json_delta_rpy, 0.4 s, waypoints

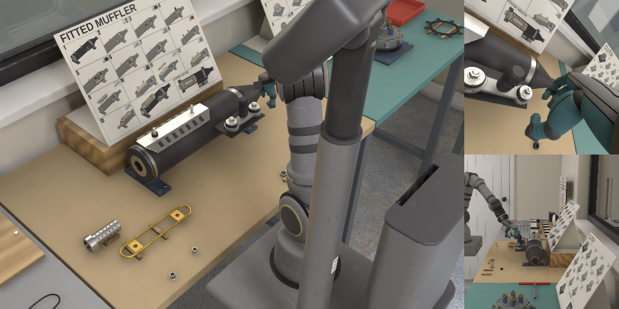R 418 -296 967, 0 1 -100, 87 -50 -1, 17, tips 14 19 90, 14 61 92, 6 36 63. Base. Camera -328 648 1828, 51 -55 -66, -74 -68 0

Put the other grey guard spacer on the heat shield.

{"arm": {"position": {"x": -53.1, "y": -110.0, "z": -115.7}, "rotation": {"roll": -0.2, "pitch": 0.1, "yaw": -20.3}, "grip": 0.22, "thumb": {"thumb_x": 0.0, "thumb_y": -0.2, "thumb_z": 0.1}, "index": {"index_x": -0.4, "index_y": 0.1, "index_z": 0.0}, "middle": {"middle_x": 0.0, "middle_y": 0.0, "middle_z": 0.1}}, "base": {"forward": 0.1, "left": 0.1, "turn_left": 0.0}}
